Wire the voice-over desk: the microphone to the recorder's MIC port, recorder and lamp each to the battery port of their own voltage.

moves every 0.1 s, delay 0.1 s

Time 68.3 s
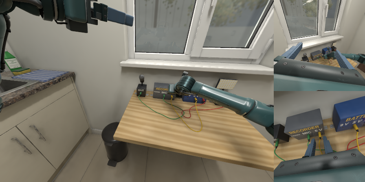C529 R561581383514567573598501481025e607553291 L487489333570512570568518429110e398538295

R495470474e507489495
R496477480e504490497
R497484487
R499493493
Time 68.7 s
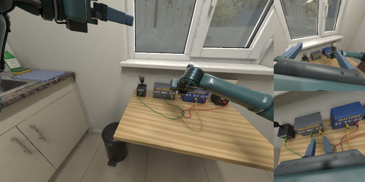C529 R559570373514567573598501481025e610548289 L487489333570512570568518429110e398538295

R500497498
hold
hold
hold
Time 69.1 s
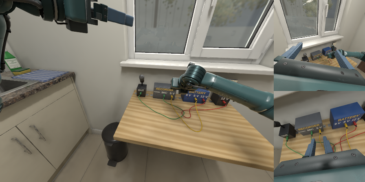C529 R559568372514567573598501481025e611547289 L487489333570512570568518429110e398538295

hold
hold
hold
hold
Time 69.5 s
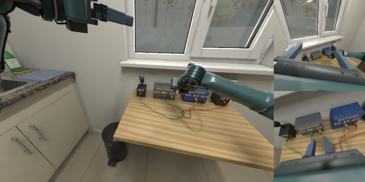C529 R559568372514567573598501481025e611547289 L487489333570512570568518429110e398538295

hold
hold
hold
hold
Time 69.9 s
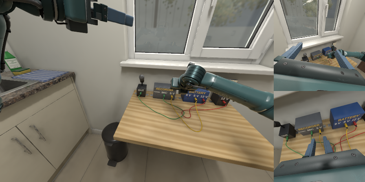C529 R559568372514567573598501481025e611547289 L487489333570512570568518429110e398538295

done
